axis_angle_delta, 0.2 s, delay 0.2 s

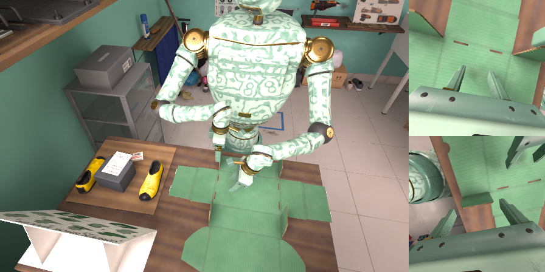R 346 -85 93, -1 0 -100, 100 3 -1, 96. L 465 -11 35, 1 -42 -91, -100 -3 0, 50. Base. Camera 1018 1 838, -70 -16 -70, -21 98 -1

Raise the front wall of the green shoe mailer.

right position: 0.4 0.5 -4.4; rotation: -0.05 -0.21 -0.98 0.5
left position: -0.2 0.0 -2.2; rotation: -0.34 -0.93 0.11 0.2
base: 0.0 0.0 0.0
